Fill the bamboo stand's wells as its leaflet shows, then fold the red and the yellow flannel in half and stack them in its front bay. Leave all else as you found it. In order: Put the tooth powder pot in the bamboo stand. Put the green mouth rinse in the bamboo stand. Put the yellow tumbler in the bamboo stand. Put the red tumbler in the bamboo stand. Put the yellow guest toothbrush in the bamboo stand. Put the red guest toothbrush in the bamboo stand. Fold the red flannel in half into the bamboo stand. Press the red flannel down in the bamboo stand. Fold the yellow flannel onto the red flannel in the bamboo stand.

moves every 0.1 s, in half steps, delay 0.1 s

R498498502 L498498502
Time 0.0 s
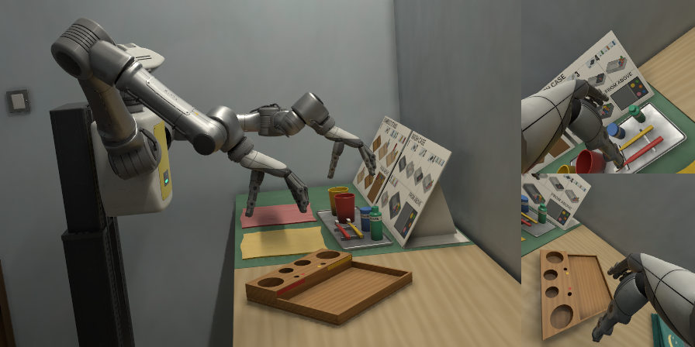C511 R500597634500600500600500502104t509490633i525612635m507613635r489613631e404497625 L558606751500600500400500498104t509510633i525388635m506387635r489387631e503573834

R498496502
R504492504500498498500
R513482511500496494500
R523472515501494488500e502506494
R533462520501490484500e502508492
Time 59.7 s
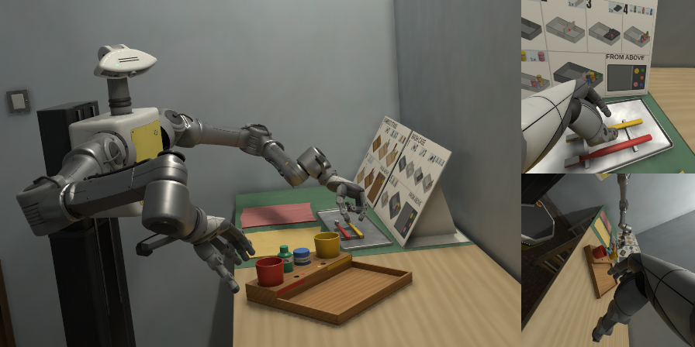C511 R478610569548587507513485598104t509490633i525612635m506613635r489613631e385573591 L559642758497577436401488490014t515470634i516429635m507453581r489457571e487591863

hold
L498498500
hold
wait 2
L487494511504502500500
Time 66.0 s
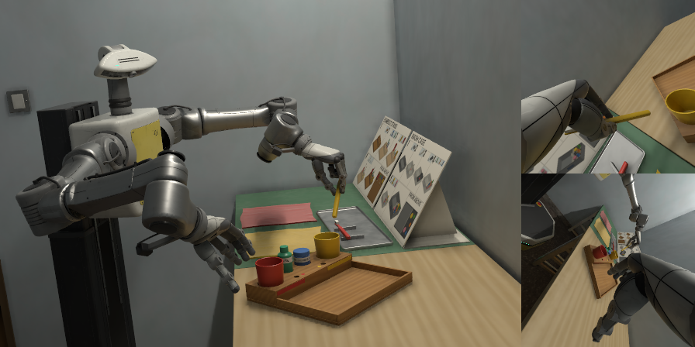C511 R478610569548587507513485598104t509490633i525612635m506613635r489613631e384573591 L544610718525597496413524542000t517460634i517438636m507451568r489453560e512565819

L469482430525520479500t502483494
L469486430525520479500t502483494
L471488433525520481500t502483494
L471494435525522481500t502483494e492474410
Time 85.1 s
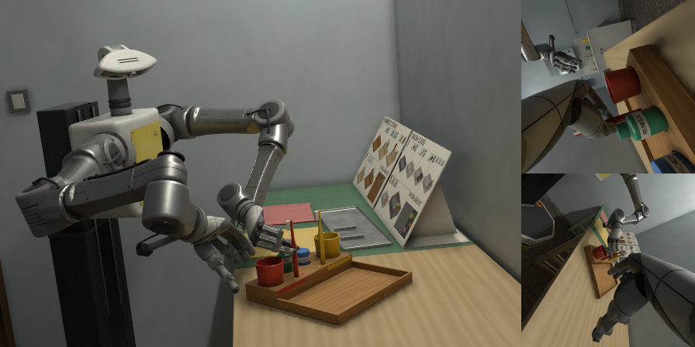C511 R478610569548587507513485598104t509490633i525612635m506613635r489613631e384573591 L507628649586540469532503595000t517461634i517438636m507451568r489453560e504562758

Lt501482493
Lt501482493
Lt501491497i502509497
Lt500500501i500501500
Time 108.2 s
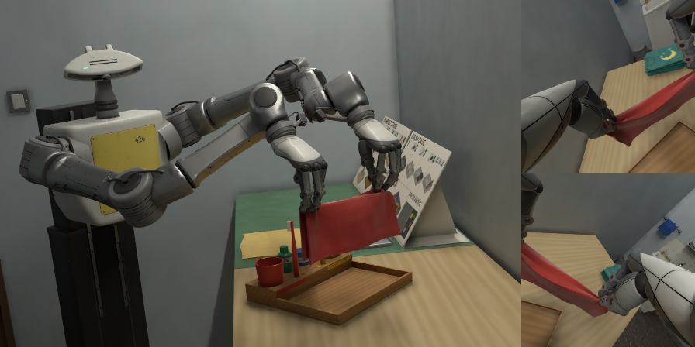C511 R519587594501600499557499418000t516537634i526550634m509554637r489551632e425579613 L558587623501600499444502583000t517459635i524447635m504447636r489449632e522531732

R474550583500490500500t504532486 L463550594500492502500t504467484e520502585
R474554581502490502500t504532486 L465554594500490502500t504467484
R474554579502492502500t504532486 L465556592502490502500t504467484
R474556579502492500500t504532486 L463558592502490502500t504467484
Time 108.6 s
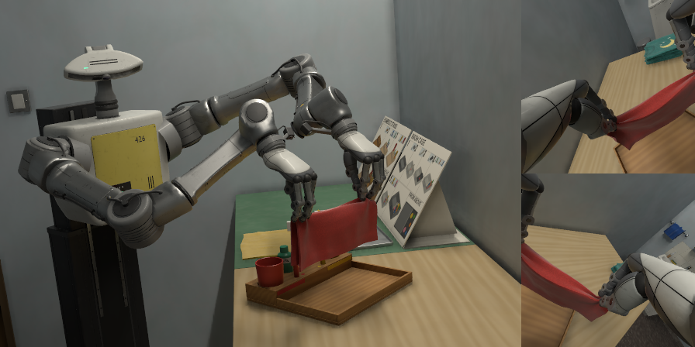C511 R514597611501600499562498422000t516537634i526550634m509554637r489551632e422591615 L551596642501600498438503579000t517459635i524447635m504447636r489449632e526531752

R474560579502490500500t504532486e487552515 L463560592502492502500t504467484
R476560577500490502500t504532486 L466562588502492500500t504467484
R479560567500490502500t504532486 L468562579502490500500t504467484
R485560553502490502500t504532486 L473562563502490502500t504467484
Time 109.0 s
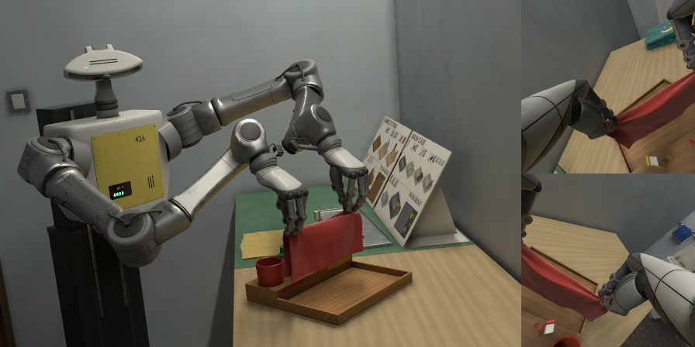C511 R509609627502600499567498426000t516537634i526550634m509553637r489551632e419603618 L544609661502600498433502574000t517460635i524448635m504447636r489449632e528536768

R495558526t504532486 L488560531t504467484e506528510
R506554498t504532486 L504554500t504466484
R521542477504500502500t504532486 L521540477504500504500t504466484
R534532466506500504500t504532486 L532530468506500504500t504466484
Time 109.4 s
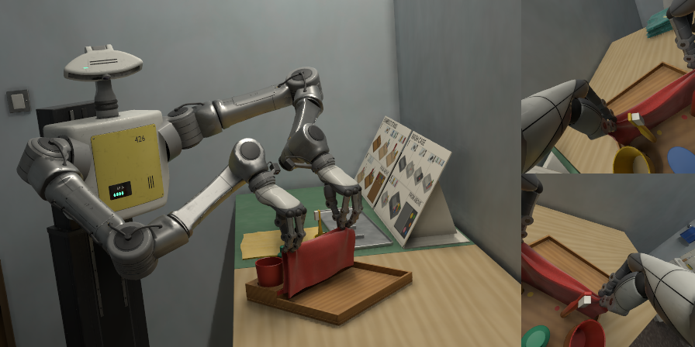C511 R508621634501600499570499429000t516537634i526550634m509553637r489551632e417611621 L542622669501600499430502571000t517460635i524448635m504447636r489449632e530542772

R538524464506500504500t504532486e512474495 L538526464506500506500t504466484
R536526464506500506500t504532486e513460485 L538528466506500506500t504466484
R532530464508500506500t504532486e514466491 L534530466508500508500t504467485
R530536465510500508500t504532486e520476505 L532536468510500508500t504467485
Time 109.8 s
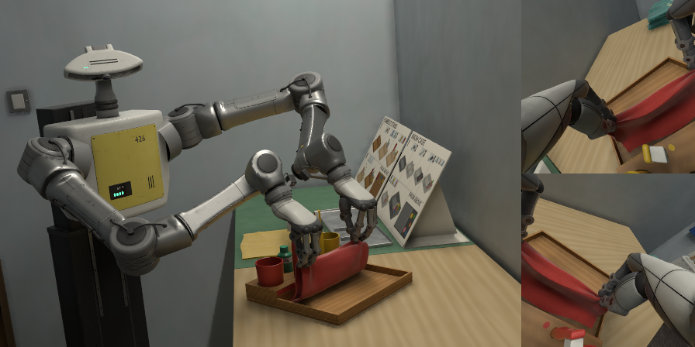C511 R516629627496600503570505429000t516537634i526550634m509553637r489551632e419606620 L550629662496600503430495571000t517460635i524448635m504447636r489449632e531545763

R530540467510500508500t504532486 L530538467510500508500t504467485
R529540471510500508500t504532486 L527542471508498508500t504467485
R525544473510500506500t504532486 L525544475508498508500t504467485
R521546477508500506500t504532486 L521546479508500506500t504467485
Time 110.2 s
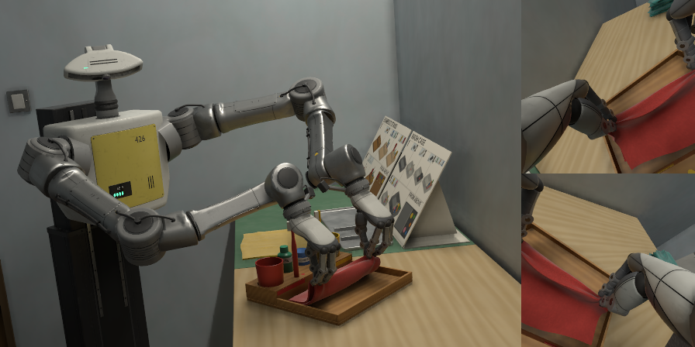C511 R523638620488599511569516429000t516537634i526550634m509553636r489551632e424602623 L556638655488599510431484571000t517460635i524448635m504447636r489449632e530549750

R517544479506500504500t504532486 L517546481508500504500t504467485e491530445
R513540485504500502500t504532486 L513540485504500502500t504467485
R504522492t504532486 L506522492502500500500t504467485
R498506498500500500500t504532486 Lt504467485
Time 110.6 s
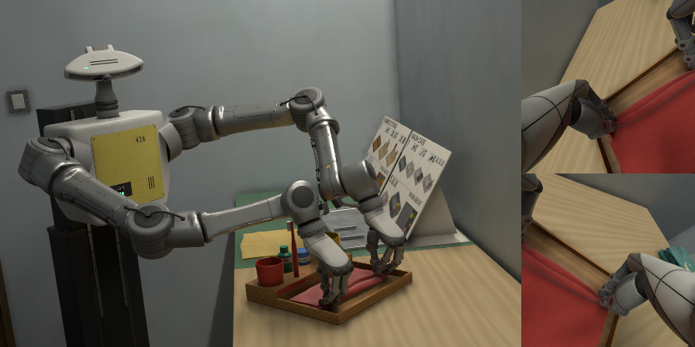C511 R527648616483597516568523431000t516537634i526550634m509553636r489551632e428601627 L561648651483597515432477570000t517460635i524448635m504447636r489449632e529555740

Rt504532486 Lt504467485
Rt504532486 L496500500t504467485
R498498500t504532486i494485493 Lt504467485i496518491
R498498500t502523491i497493497m498496496r500506500 L498500500t502477490i498510495m502503496r500495500
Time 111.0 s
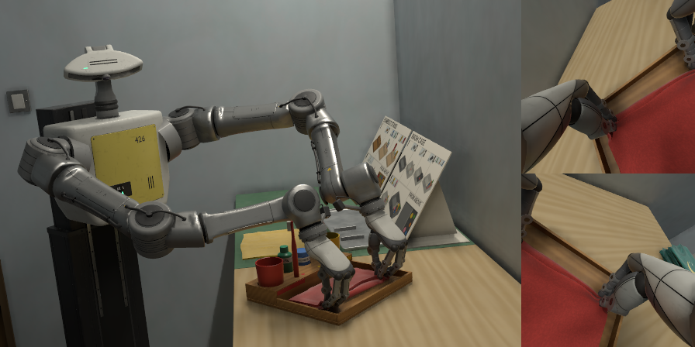C511 R527649616483597516568523431000t516537634i526550634m509553636r489551632e428601628 L561649651484597516432477570000t517460635i524448635m504447636r489449632e529556739

R498498500t500506497i499509500m499509498r500511500 Lt500496497i501491501m502490499r500484501
R500498498t499493499i499521501m498517499r500524502 L500498498t498510499i500483500m502483500r500481500
R500496496t498490500i501521500m498517500r500517500 L500498496t498514500i500481501m501485500r500487500
R502494496t498487501i499519499m498513500r500509499 L502496496t497516501i499483499m501485500r500491499
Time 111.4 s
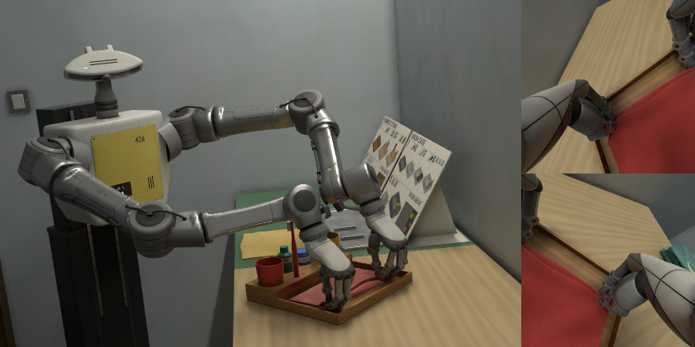C511 R528649615483597516568523431005t517539633i525559635m508561635r489563632e429600628 L561649650484597516432477570003t517459633i525440636m506439635r488436632e529556739

R502492496t499494501i499507500m499505500r500502498 L502494496t499507501i499487499
R502492494t500499500i499500500m500504500 L504492494t500501500i500490499m501492501
R504494492t500501500m501504501r500501500 L506490492i500499500m500492502
R506490490 L508486490i501505501m500491503
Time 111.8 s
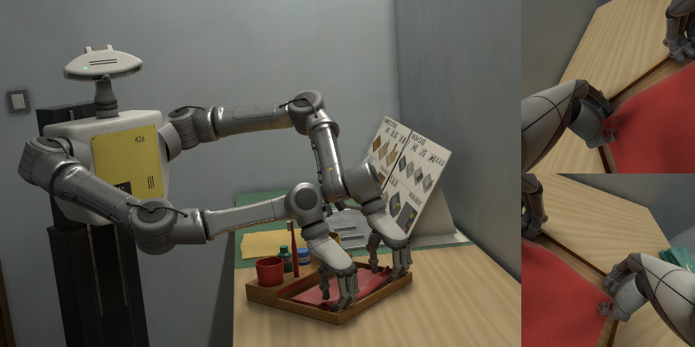C511 R529647615483597516568523431029t515527634i524575635m506570634r489573631e430599629 L562648650484597516432477569030t515473634i524422634m507431633r488427631e529556738

R509482488m501506502 L511480489m500490503
R506462492m500506502 L506464492
R500438498m500500501 L500438496i500502500
R496410502m500498499 L496408500m500503500e496454502
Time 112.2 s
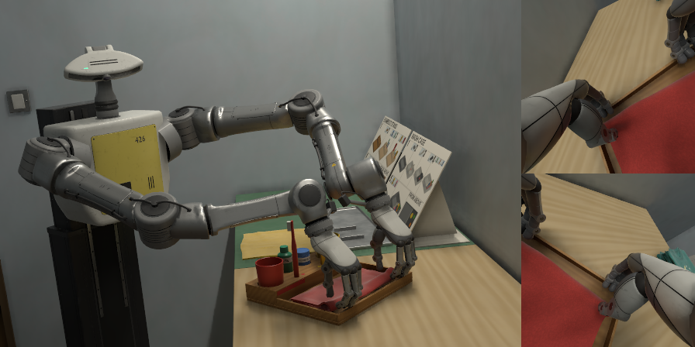C511 R531644612483597516568523431029t515528634i525573635m507575636r489573631e432595629 L564644648483597516432477569031t515472634i525427635m507422636r488427631e528555737

R496394500m500497499 L498392500m500505499e492444502
R498386498 L498386498m500505499
R498386500 L500386498
R498386500e520426501 L500386498
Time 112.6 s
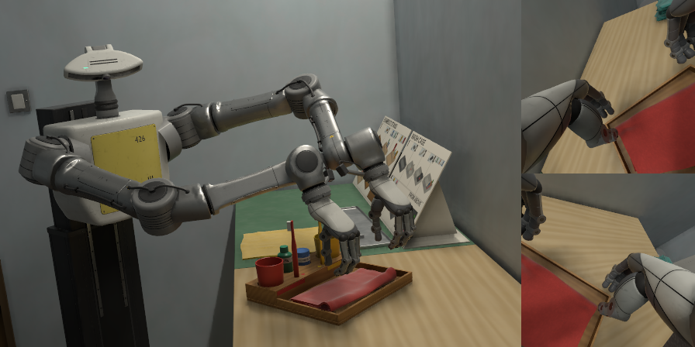C511 R531623612484597516568523430028t515528634i525573635m507573635r489573631e434586627 L564623647484597515432478570029t515472634i525428635m507426635r488427631e527543740

R498388498e518422505 L498386498m500501500
R498388498 L498386498
R498396500 L496394498
R498414500 L498414500
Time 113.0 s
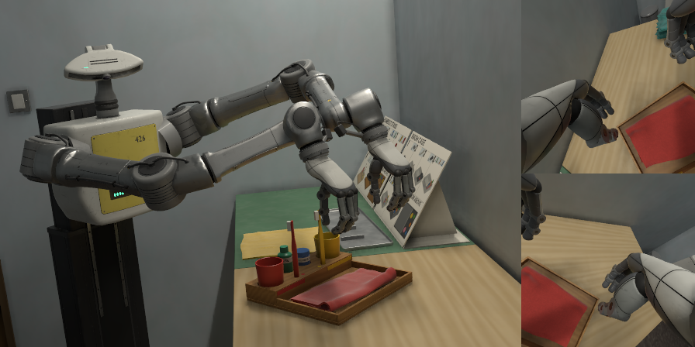C511 R531600612484597516568523431028t515528634i525573635m507573635r489573631e436571626 L565600647484597515432478570028t515472634i525428635m507427635r488427631e525533741

R498438500 L498438500e487478483
R496466500 L498466498
hold
L496498500
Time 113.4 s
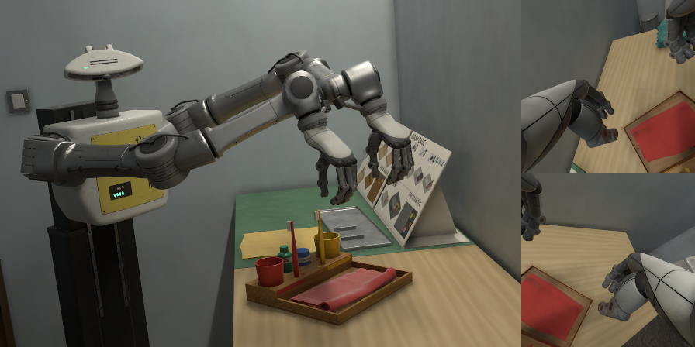C511 R532586612483597516568523431028t515528634i525573635m507573635r489573631e438561629 L565586647484597515432477570028t515472634i525428635m507427635r488427631e523527740

hold
R496498502
hold
B497500503
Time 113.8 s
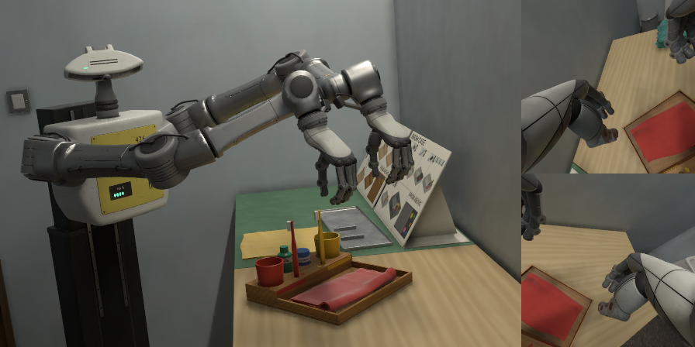C511 R532586612483597516568523431028t515528634i525573635m507573635r489573631e438561629 L565586647484597516432477570028t515472634i525428635m507427635r488427631e523527740

B488500511
B475500522
B461500534
B450500544
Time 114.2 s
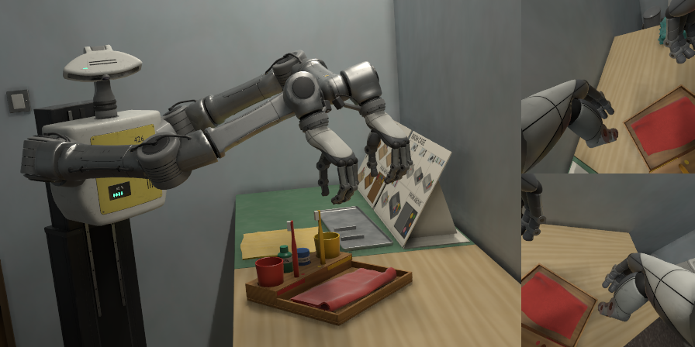C511 R533587619482597516570524433028t515528634i525573635m507573635r489573631e438561634 L565587655483597516430477567028t515472634i525428635m507427635r488427631e519527749

B443499551
B438499555
B436498557
B438498556
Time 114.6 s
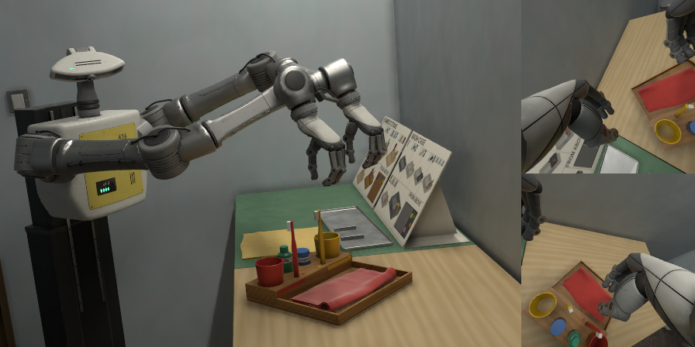C511 R530586659481597513579523444028t515528634i525573635m507573635r489573631e435561659 L556586699481597512421477556028t515472634i525428635m507427635r488427631e498526784

B442499552
B450500545
B461500535
B473500524
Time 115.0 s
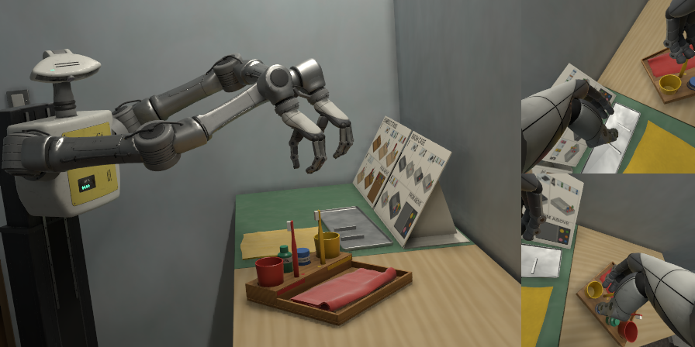C511 R522586694479597510586523455028t515528634i525573635m507573635r489573631e427561684 L543586738480597510414478545028t515472634i525428635m507427635r488427631e471527816

B487500512
hold
hold
hold
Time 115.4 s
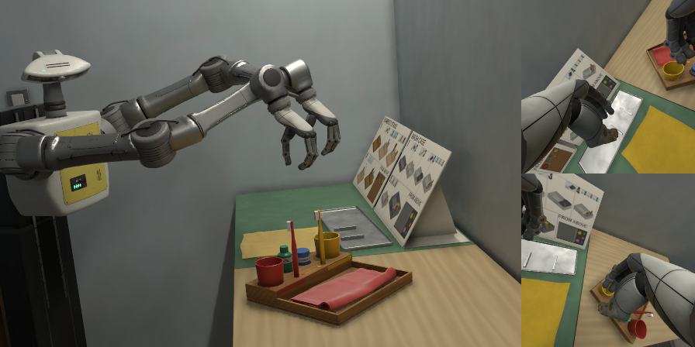C511 R518586709479597509589523460028t515528634i525573635m507573635r489573631e425561692 L536586754479597508411477540028t515472634i525428635m507427635r488427631e463527825

hold
hold
hold
hold
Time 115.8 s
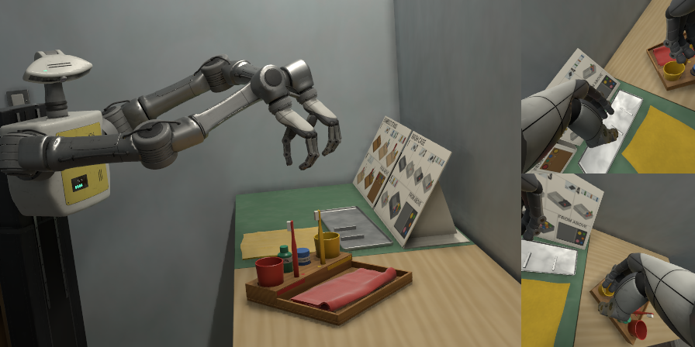C511 R518586709479597509589523460028t515528634i525573635m507573635r489573631e425561691 L536586754479597509411477540028t515472634i525428635m507427635r488427631e462527826

hold
hold
hold
R485514511500494496500t499497500i500504500m500504500r500504500 L479514513500494496500t499503500i500496500m500497500r500496500
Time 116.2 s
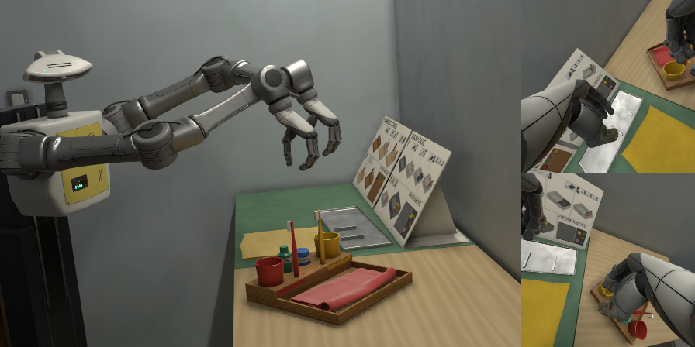C511 R518586709479597509589523460028t515528634i525573635m507573635r489573631e425561691 L536587754479597509411477540028t515472634i525428635m507427635r488427631e462527825

R477534523498490494500t499493500i500507500m500507500r500507500e492542468 L463534524498490494500t499506500i500493500m500493500r500493500
R470558533498486492500t498490500i500510500m500510500r500510500e488558457 L450556534498486492500t498510500i500490500m500490500r500490500
R470574537498482492500t498489500i500511500m500511500r500511500e486566463 L446570539498484492500t498511500i500489500m500489500r500489500
R470586537500482492500e483578473 L444580539498482492500i500492500m500492500
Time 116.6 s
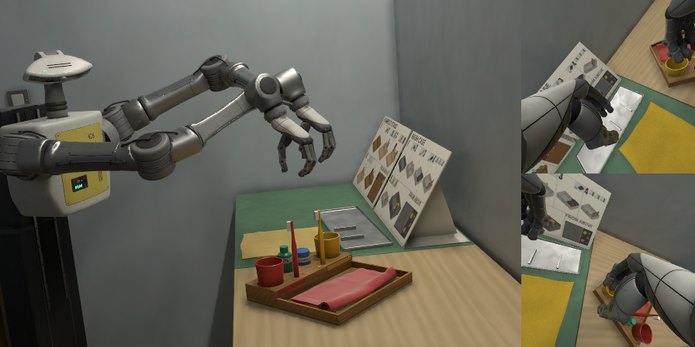C511 R515593713482598506592519466041t514522634i525579635m507579635r489580631e423569685 L530593758482598507408481534040t514477634i525421635m507421635r488420631e461527835

R472590535500482490500e481580477 L444586539498482492500
R472590533500482490500e479576481 L444586537498484492500
R472590531498482492500 L444588537498484492500t500501500
R472590531498482492500 L446588537498482492500
